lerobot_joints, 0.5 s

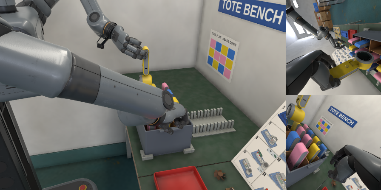R joints 18 116 -45 119 -119 -2 -140, 488 -330 964, 33 11 -94, 89 29 35, 18, tips 17 29 123, 25 64 124, 6 64 124, -13 41 66. L joints 118 66 -122 135 -21 -27 58, 478 -62 1130, 88 -22 -42, 25 97 1, 34, tips 16 -19 124, 26 -70 125, 6 -69 124, -14 -43 56. Torso joints 674. Base. Camera 206 -813 1403, 29 81 -50, 94 -34 -1
{"right_j1.pos": 17.7, "right_j2.pos": 115.5, "right_j3.pos": -45.1, "right_j4.pos": 119.4, "right_j5.pos": -118.6, "right_j6.pos": -1.6, "right_j7.pos": -139.9, "right_grip.pos": 19, "right_thumb_x.pos": 16.6, "right_thumb_y.pos": 29.3, "right_thumb_z.pos": 123.2, "right_index_x.pos": 25.1, "right_index_y.pos": 64.2, "right_index_z.pos": 124.3, "right_middle_x.pos": 5.6, "right_middle_y.pos": 63.8, "right_middle_z.pos": 124.3, "right_ring_x.pos": -13.1, "right_ring_y.pos": 40.5, "right_ring_z.pos": 66.5, "left_j1.pos": 117.7, "left_j2.pos": 66.4, "left_j3.pos": -121.9, "left_j4.pos": 135.1, "left_j5.pos": -21.5, "left_j6.pos": -26.9, "left_j7.pos": 57.6, "left_grip.pos": 35, "left_thumb_x.pos": 16.5, "left_thumb_y.pos": -19.1, "left_thumb_z.pos": 123.6, "left_index_x.pos": 25.6, "left_index_y.pos": -70.0, "left_index_z.pos": 124.6, "left_middle_x.pos": 5.6, "left_middle_y.pos": -68.9, "left_middle_z.pos": 124.3, "left_ring_x.pos": -13.5, "left_ring_y.pos": -42.7, "left_ring_z.pos": 56.3, "t1.pos": 673.6, "forward.pos": 0.0, "left.pos": 0.0, "turn_left.pos": 0.0}

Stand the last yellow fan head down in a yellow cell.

{"right_j1.pos": 18.3, "right_j2.pos": 115.4, "right_j3.pos": -45.8, "right_j4.pos": 119.4, "right_j5.pos": -118.2, "right_j6.pos": -1.8, "right_j7.pos": -140.5, "right_grip.pos": 19, "right_thumb_x.pos": 16.7, "right_thumb_y.pos": 29.4, "right_thumb_z.pos": 123.2, "right_index_x.pos": 24.8, "right_index_y.pos": 64.2, "right_index_z.pos": 124.3, "right_middle_x.pos": 5.6, "right_middle_y.pos": 63.5, "right_middle_z.pos": 124.3, "right_ring_x.pos": -13.3, "right_ring_y.pos": 40.8, "right_ring_z.pos": 65.9, "left_j1.pos": 116.8, "left_j2.pos": 51.3, "left_j3.pos": -124.8, "left_j4.pos": 134.9, "left_j5.pos": -15.6, "left_j6.pos": -44.6, "left_j7.pos": 58.2, "left_grip.pos": 20, "left_thumb_x.pos": 19.9, "left_thumb_y.pos": -51.4, "left_thumb_z.pos": 113.8, "left_index_x.pos": 24.7, "left_index_y.pos": -52.5, "left_index_z.pos": 119.6, "left_middle_x.pos": 5.6, "left_middle_y.pos": -52.3, "left_middle_z.pos": 118.3, "left_ring_x.pos": -13.4, "left_ring_y.pos": -42.7, "left_ring_z.pos": 56.2, "t1.pos": 674.4, "forward.pos": -0.1, "left.pos": 0.0, "turn_left.pos": 0.0}
